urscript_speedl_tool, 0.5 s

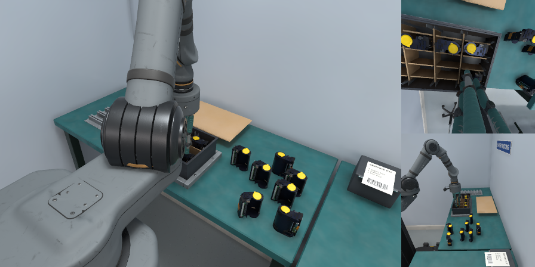R -37 517 649, 1 100 -1, 96 -1 26, 26. Base. Camera 613, 2 58 81, 100 -4 0

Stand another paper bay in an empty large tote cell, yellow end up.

speedl(in_tool([-0.024, 0.116, -0.024, 0.00, 0.00, 0.54]), a=5)
rq_move(190)
set_base([0.000, 0.000, 0.000])
